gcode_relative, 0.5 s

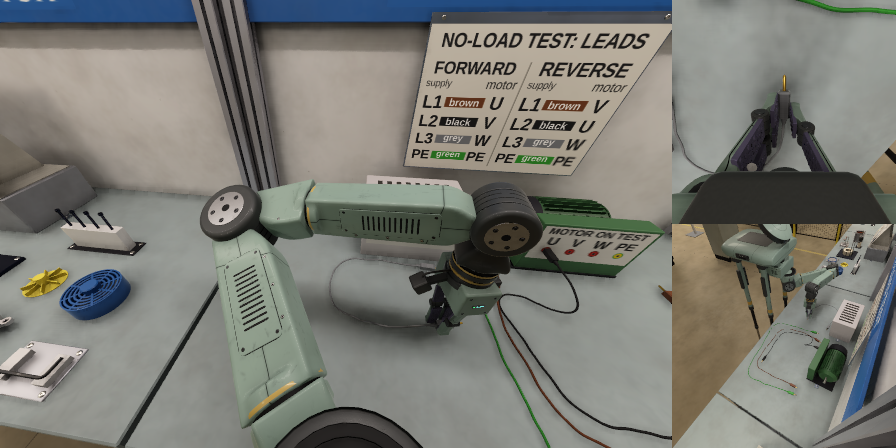R 492 -158 51, 1 0 -100, -98 -19 -1, 13. Base. Head 7 40. Camera 241 10 477, 76 9 -64, 12 -99 0

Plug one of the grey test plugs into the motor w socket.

G91 G1 X-88.8 Y-102.2 Z16.0 A0.1 B0.3 C-5.7 S0.3
